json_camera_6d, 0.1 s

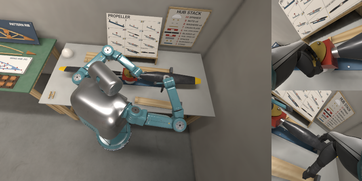R 230 -50 1067, -4 47 88, 31 -83 46, 96, tips 15 -22 118, 21 115 118, 4 117 120. L -31 -144 1247, -5 47 88, 45 80 -40, 6, tips 18 -32 106, 18 -62 108, 6 -43 74. Base. Camera 1199, 4 -47 -88
{"right": {"position": [0.230, -0.050, 1.067], "rotation": [-0.949, -0.296, 0.111, 0.313, -0.831, 0.459], "gripper": 0.096, "thumb": [0.015, -0.022, 0.118], "index": [0.021, 0.115, 0.118], "middle": [0.004, 0.117, 0.120]}, "left": {"position": [-0.031, -0.144, 1.247], "rotation": [0.893, -0.377, 0.247, 0.448, 0.798, -0.403], "gripper": 0.006, "thumb": [0.018, -0.032, 0.106], "index": [0.018, -0.062, 0.108], "middle": [0.006, -0.043, 0.074]}, "base": [0.000, 0.000, 0.000]}

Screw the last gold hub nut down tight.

{"right": {"position": [0.230, -0.050, 1.067], "rotation": [-0.949, -0.296, 0.111, 0.313, -0.831, 0.459], "gripper": 0.096, "thumb": [0.015, -0.023, 0.118], "index": [0.021, 0.115, 0.118], "middle": [0.004, 0.117, 0.120]}, "left": {"position": [-0.030, -0.144, 1.247], "rotation": [0.896, -0.367, 0.248, 0.440, 0.798, -0.411], "gripper": 0.000, "thumb": [0.018, -0.036, 0.106], "index": [0.019, -0.057, 0.108], "middle": [0.006, -0.043, 0.074]}, "base": [0.000, 0.000, 0.000]}
